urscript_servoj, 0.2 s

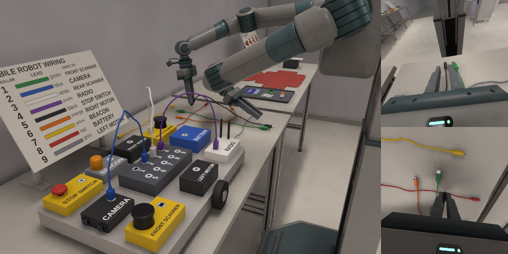R joints 84 14 -111 56 104 -75 -139, 705 -123 63, -17 0 -98, -1 -100 0, 13. L joints 60 -3 -93 63 117 -101 66, 357 -95 49, -86 4 -51, 5 100 0, 25. Torso joints 824. Base. Camera 76 1221 542, 39 -83 -39, -90 -43 0
servoj([1.4653, 0.2361, -1.9376, 0.9841, 1.8232, -1.3155, -2.4283]) # right
rq_move(230) # right
servoj([1.0426, -0.0446, -1.6295, 1.1035, 2.0437, -1.7630, 1.1444]) # left
rq_move(205) # left
set_torso([0.824])
set_base([0.000, 0.000, 0.0000])

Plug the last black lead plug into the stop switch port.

servoj([1.4657, 0.2366, -1.9375, 0.9851, 1.8230, -1.3150, -2.4273]) # right
rq_move(255) # right
servoj([1.0259, -0.0274, -1.6355, 1.1556, 2.0335, -1.7355, 1.1717]) # left
set_base([0.000, 0.000, -0.0002])
